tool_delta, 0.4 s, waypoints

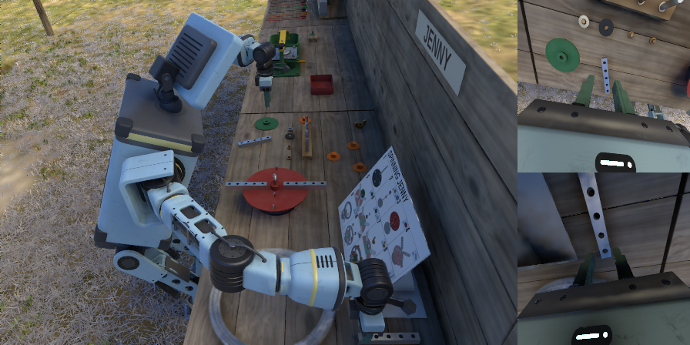R 189 918 497, -1 100 0, -3 0 -100, 34. L -24 765 1442, 0 100 -1, -9 -1 -100, 34. Base. Camera 1811, -5 62 78, 100 8 0

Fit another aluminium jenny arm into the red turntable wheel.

R503501507 L501500500500500500500 B500500500
